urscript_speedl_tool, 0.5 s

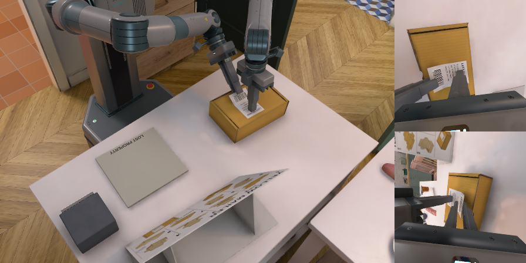R 167 918 874, 43 64 -63, -37 77 53, 14. L 216 929 807, 8 99 -12, 56 -14 -81, 0. Base. Camera 1021, 2 80 60, 100 -3 0

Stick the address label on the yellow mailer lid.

speedl(in_tool([0.055, 0.018, -0.121, -0.13, -0.01, 0.01]), a=5) # right
rq_move(227) # right
speedl(in_tool([0.001, -0.030, -0.030, 0.00, 0.00, 0.00]), a=5) # left
rq_move(255) # left
set_base([0.000, 0.000, 0.000])
